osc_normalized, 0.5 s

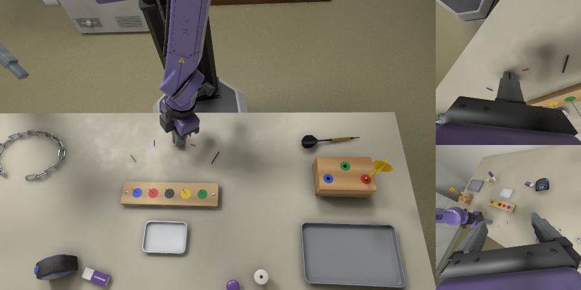R 438 -290 282, 59 50 -64, 42 -86 -29, 94. L 454 -9 15, 12 -23 -97, 88 47 0, 2. Camera 805 107 701, -42 -2 -91, 11 99 -8

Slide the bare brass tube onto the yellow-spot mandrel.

[0.000, 0.000, 0.000, 0.000, 0.000, 0.000, -1.00, -0.001, -0.001, 0.163, -0.028, 0.001, 0.055, 0.92]
